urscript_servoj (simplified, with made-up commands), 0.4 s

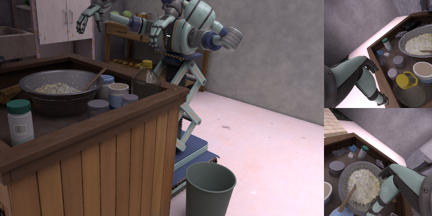R joints 106 27 -71 83 -111 96 -128, 625 -111 1114, 0 0 -100, 100 0 0, 96, tips 15 -12 123, 21 106 124, 4 106 125, -13 107 122. L joints 108 59 -71 108 80 -96 48, 526 288 1107, 1 1 -100, -100 -3 -1, 81, tips 15 1 124, 21 -95 126, 4 -95 125, -12 -96 122. Torso joints 281. Camera 1593 1252 1386, -70 -60 -39, -67 74 7
right: servoj([1.8468, 0.4647, -1.2426, 1.4535, -1.9294, 1.6736, -2.2282])
right: rq_move(0)
right: set_thumb([0.015, -0.012, 0.123])
right: set_index([0.021, 0.106, 0.124])
right: set_middle([0.004, 0.106, 0.125])
right: set_ring([-0.013, 0.107, 0.122])
left: servoj([1.8909, 1.0288, -1.2391, 1.8897, 1.3938, -1.6696, 0.8424])
left: rq_move(40)
left: set_thumb([0.015, 0.001, 0.124])
left: set_index([0.021, -0.095, 0.126])
left: set_middle([0.004, -0.095, 0.125])
left: set_ring([-0.012, -0.096, 0.122])
set_torso([0.281])

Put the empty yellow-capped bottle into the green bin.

left: servoj([1.8491, 0.9216, -1.3034, 1.9599, 1.3056, -1.6339, 1.0319])
left: rq_move(55)
left: set_thumb([0.015, 0.000, 0.124])
left: set_index([0.021, -0.093, 0.125])
left: set_middle([0.004, -0.094, 0.125])
left: set_ring([-0.012, -0.095, 0.122])
